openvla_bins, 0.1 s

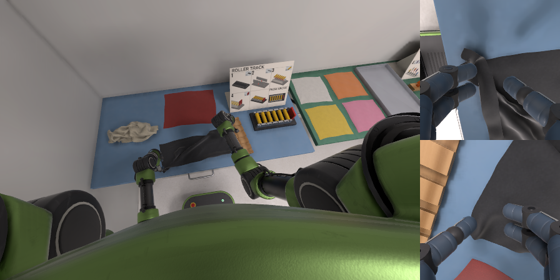R 103 -55 1008, 0 41 91, -68 67 -30, 28, tips 0 -23 146, 12 22 146, -12 22 147. L -291 140 927, 0 41 91, -2 -91 41, 28, tips 0 23 146, 12 -22 147, -12 -22 147. Base. Head -9 66. Camera 1764, 0 -41 -91

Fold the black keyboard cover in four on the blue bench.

129 132 124 128 123 116 56 128 128 128 128 128 128 128 128 128 127 121 128 128 130 131 57 128 128 128 128 128 128 128 128 128 128 128 128 128 128
